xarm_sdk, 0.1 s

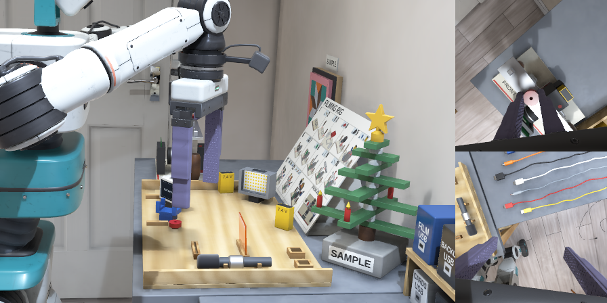R 329 -389 253, 0 0 -100, -42 -91 0, 128. L 424 629 173, -1 0 -100, 85 -53 0, 27. Base. Camera 219 -1315 535, 16 96 -24, 99 -15 5
right.set_servo_cartesian([329.4, -389.1, 252.6, 180.0, 0.0, -25.0])
right.set_gripper_position(850)
left.set_servo_cartesian([423.7, 628.5, 172.7, -179.8, 0.2, 58.1])
left.set_gripper_position(179)
base.move(0.0, 0.0, 0.0)

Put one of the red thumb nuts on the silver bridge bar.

right.set_servo_cartesian([329.5, -389.0, 252.5, 180.0, 0.0, -25.0])
left.set_servo_cartesian([423.6, 628.6, 171.7, -180.3, 0.2, 39.2])
left.set_gripper_position(91)
